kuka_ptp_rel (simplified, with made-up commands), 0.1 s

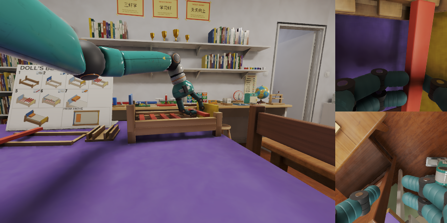R joints 135 105 -85 133 111 -91 -122, 375 -293 970, 9 0 -100, -100 0 -9, 25, tips 0 -22 145, 12 21 146, -12 21 147. L joints 92 60 -46 62 -95 77 -24, 710 292 848, 30 -27 -91, 67 -62 41, 12, tips 0 39 148, 12 10 130, -12 10 129. Torso joints 367. Base. Head 34 9. Camera 170 52 949, 82 56 -15, 56 -83 0

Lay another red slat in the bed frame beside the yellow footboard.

R: GRIP(25.0)
L: PTP_REL {A1 -0.34, A2 0.01, A3 -0.01, A4 0.05, A5 -0.01, A6 -0.30, A7 -0.10}
L: GRIP(0.0)
